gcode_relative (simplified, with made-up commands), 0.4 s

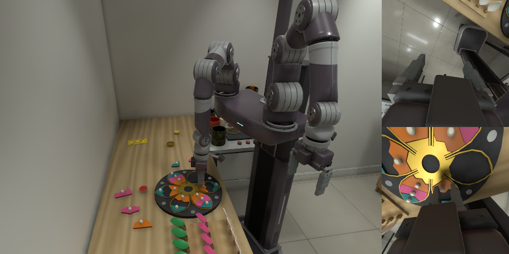R 294 11 858, 0 0 -100, -46 -89 0, 27. L 141 409 1097, 0 0 -100, 0 -100 0, 94. Base. Camera 705 793 1574, -37 -81 -45, -91 42 0

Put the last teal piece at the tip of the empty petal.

T1 G91 G1 X16.1 Y-93.6 Z5.9 A0.3 B0.1 C-12.0 S26.5
T2 G91 G1 X0.1 Y-0.4 Z0.1
